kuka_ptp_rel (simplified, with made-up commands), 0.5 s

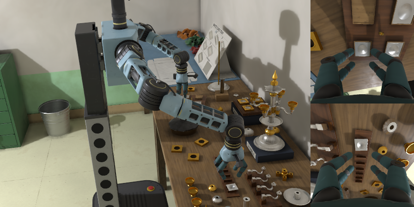R joints 45 81 -68 69 -80 69 -18, 396 -562 74, -1 14 -99, -100 -4 0, 42, tips 19 -29 131, 19 29 131, -19 29 131, -19 -29 131. L joints 52 63 -83 115 62 -73 127, 376 245 40, 0 0 -100, -32 -95 0, 36, tips 18 26 131, 19 -26 131, -19 -26 131, -19 26 131. Torso joints 724. Base. Camera 9 -1685 967, 9 89 -45, 99 -14 -6

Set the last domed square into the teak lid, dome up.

R: PTP_REL {A1 0.06, A2 0.04, A3 0.03, A4 0.06, A5 -0.03, A6 0.08, A7 0.05}
L: PTP_REL {A1 6.25, A2 3.58, A3 1.70, A4 6.02, A5 6.17, A6 -5.65, A7 0.59}
